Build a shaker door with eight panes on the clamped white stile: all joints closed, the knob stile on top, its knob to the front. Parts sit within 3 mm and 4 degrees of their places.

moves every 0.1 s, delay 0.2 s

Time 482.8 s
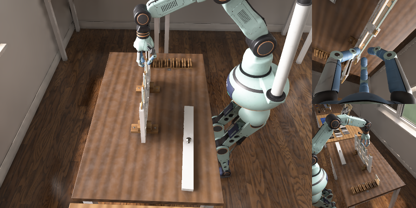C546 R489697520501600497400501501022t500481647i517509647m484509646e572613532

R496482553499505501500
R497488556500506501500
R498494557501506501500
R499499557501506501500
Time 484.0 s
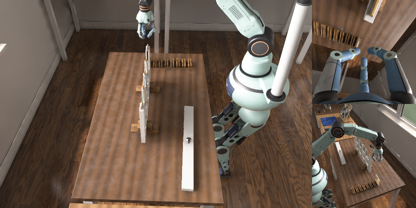C546 R488707587499600498401499515022t500481647i517509647m484509646e567621560

R504549531501494499500
R504550527501494500500
R503545519501494501500
R502537511500494500500
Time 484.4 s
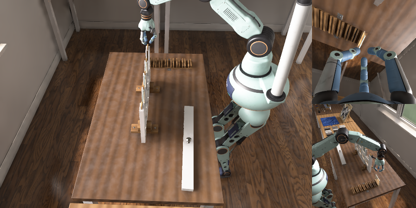C546 R490728601500600499400500507022t500481647i517509647m484509646e561631568

R502528506
R501519503
R500510501
hold
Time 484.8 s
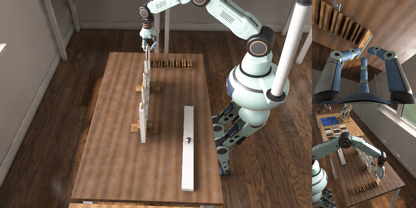C546 R490741604501600499400501502022t500481647i517509647m484509646e558638571

R500500499500499501500
hold
hold
hold
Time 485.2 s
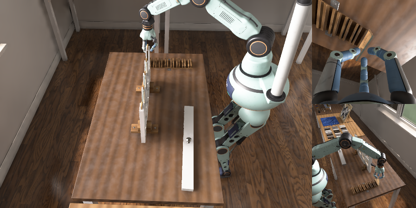C546 R490741604500600499400500501022t500481647i517509647m484509646e558638571

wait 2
R500505501501501500500
R500510501
R500513500
R500512500
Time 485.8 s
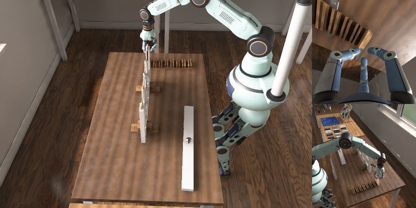C546 R490744604500600500400500502022t500481647i517509647m484509646e558639571

R500510500
R500507500
R500504500
hold
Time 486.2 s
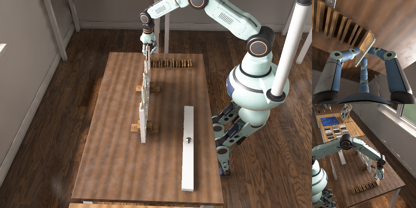C546 R490748604500600500400500502022t500481647i517509647m484509646e557641572

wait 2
Rt500505500i495497500m503498501
hold
Rt500505500i495497500m504498500
Rt500505500i495497500m505497500
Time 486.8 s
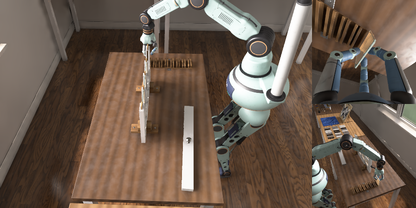C546 R490748604500600500400500502018t500483647i515508647m485509647e557641572

Rt500505500i495497500m505497500
Rt500503500i494497500m505497500
Rt500500499i499499499m506497499
Rm506496499
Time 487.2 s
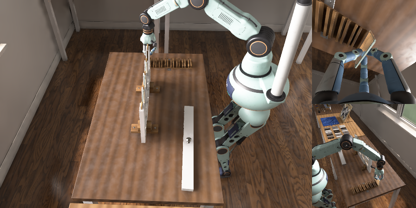C546 R490748604500600500400500502007t500488648i509506648m490506648e557641572

Rt500507497i492495495m506496496
Rt500516493i481489489m515490489
Rt500523487i473484480m524485479
Rt500525485i473483477m527483476
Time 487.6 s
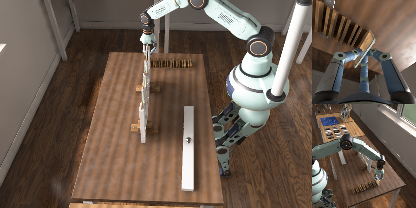C546 R490748604500600500400500502002t500488647i506505646m494505647e557641572

Ri473483477m526484477
hold
hold
R500490500
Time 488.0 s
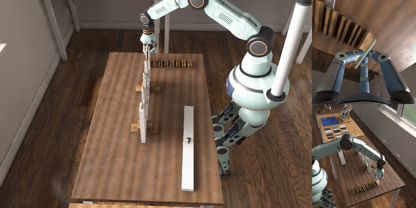C546 R490748604500600500400500502000t500490646i505505646m494505646e557641572

R499480500
R499473500500501500500
R499470498500503500500
R496463492500506501500
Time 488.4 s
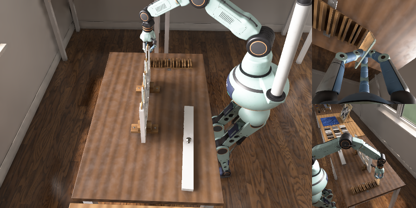C546 R490739604499600500400499503000t500490646i505505646m494505646e558638571

R493459484500509503500
R489456476500510504500
R487455469500509505500
R486456465499507505500
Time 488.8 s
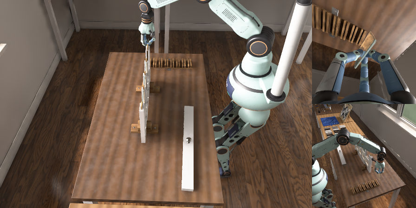C546 R486721596495600501401495516000t500490646i505505646m494505646e563628566

R487458463498505505500
R488459461499502505500
R490460460500499504500
R494460459500495503500
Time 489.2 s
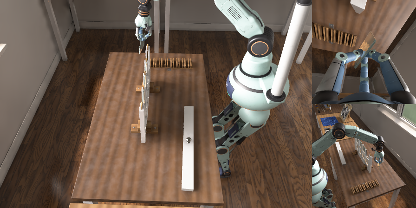C546 R481705582488599500403488522000t500490646i505505646m494505646e568619557

R497460458500491503500
R501460458501489502500
R504460458501488500500
R511464457500490497500
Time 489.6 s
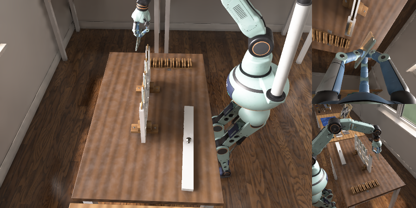C546 R480686561484599500402484509000t500490646i505505646m494505646e574612548

R517471458500493493500
R520486465500498489500
R518500474500502487500
R511510486500502490500
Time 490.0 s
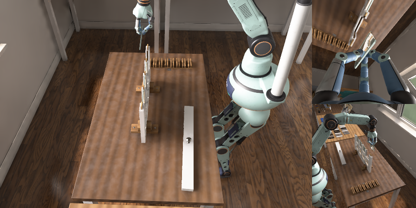C546 R487676546493600499400493501000t500490646i505505646m494505646e577608542

R504515496500501496500
R501511500
hold
hold
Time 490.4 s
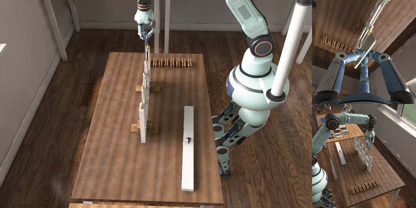C546 R490681543501600500400501503000t500490646i505505646m494505646e575610540

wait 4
R500500500
R500502501499499500500
R500504501
R500505502499499499500
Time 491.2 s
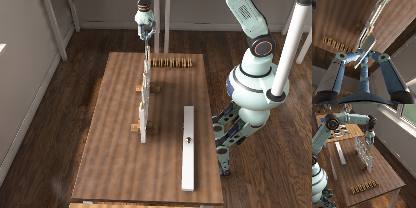C546 R490681543501600499400501502000t500490646i505505646m494505646e575610540

R500505501
R500505500499499500500
R500505500
R500505500
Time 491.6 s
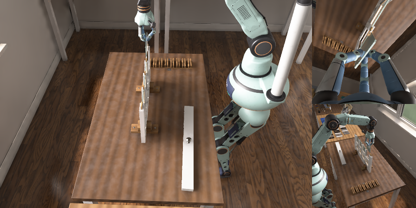C546 R490683543502600498400502501000t500490646i505505646m494505646e575610541

R500505500
R500505500
R500505500
R500505500
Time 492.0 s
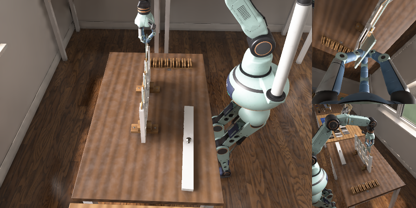C546 R490686543502600497400502501000t500490646i505505646m494505646e574611541

R500505500
R501505500
R501506500
R500505500
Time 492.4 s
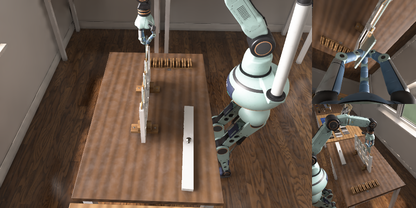C546 R490688543502600497400502501000t500490646i505505646m494505646e574611541

R499505500
R500505500
R500504500
hold
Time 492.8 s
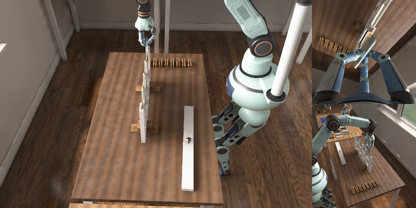C546 R490690543502600497400502501000t500490646i505505646m494505646e574611541

hold
hold
R501508500
R501516500
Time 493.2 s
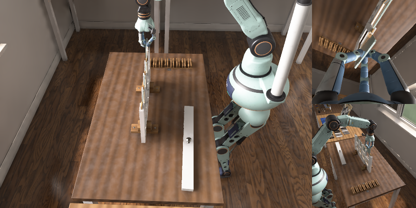C546 R490691543502600497400502501000t500490646i505505646m494505646e573611541

R500521500
R500522500
R500524499
R500524499
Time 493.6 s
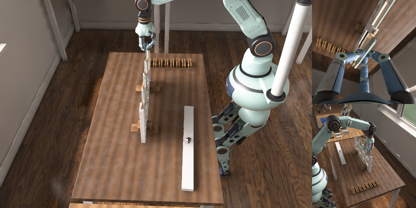C546 R490701543502600497400502501000t500490646i505505646m494505646e572613541

R500520500
R500514500
R500510500
R500508500
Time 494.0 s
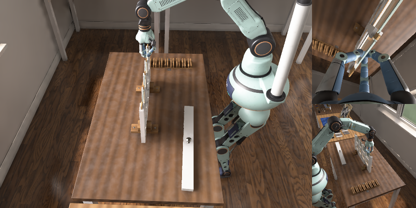C546 R490708543502600497400502501000t500490646i505505646m494505646e569615541

hold
hold
hold
R500500500t500518490i479486484m520487484
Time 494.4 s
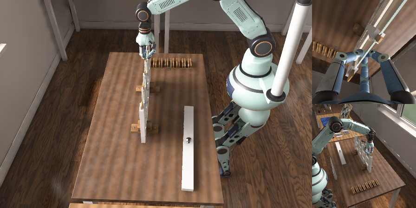C546 R490710543502600497400502501001t500489647i505505646m494505646e569615541

Rt500506497i492495496m507495496
Rt500499500i501500500m499500500
Rt500497500i503501500m497501500
Rt500496499i504502499m496502499
Rt500484499i515508500m486508500
Rt500479499i521511500m482510500
Rt500486500i517508501m485508501
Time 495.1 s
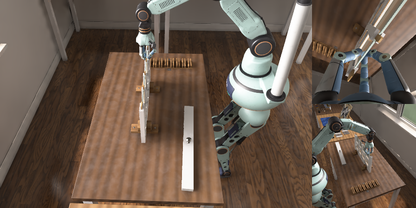C546 R490710543502600497400502501009t500485647i508507646m491506646e569615541

Rt500495500
Ri503501500
Rt500501500
Rm499500500
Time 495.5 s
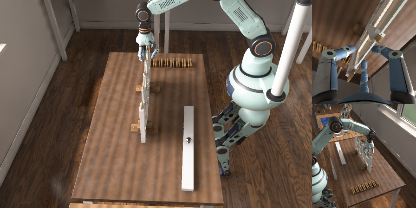C546 R490710543502600497400502501046t500468646i526516647m474515647e569615541

hold
hold
R500499500
R500495500
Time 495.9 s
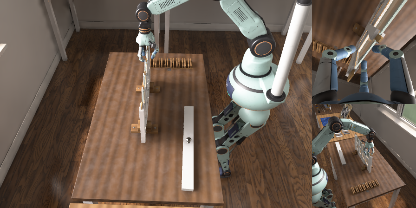C546 R490710543502600497400502501046t500469646i526516646m474515647e569615541

R500491500
R500485500
R501480499
R504474493501503501500
